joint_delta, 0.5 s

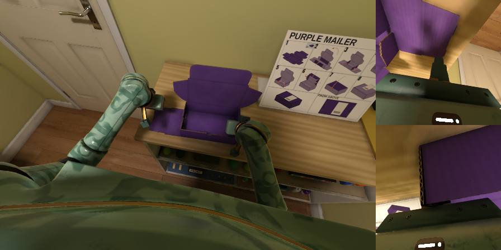R joints 4 2 -24 112 12 -85 46, 463 -121 26, 64 4 -77, -5 100 1, 9. L joints 15 21 -20 117 55 -120 71, 449 221 57, 37 1 -93, -6 100 -1, 0. Torso joints 353. Base. Camera 124 14 571, 47 10 -88, 21 -98 0

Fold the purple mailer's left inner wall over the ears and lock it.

R496509494495483529504491 L530510530425569477475501 B500500500
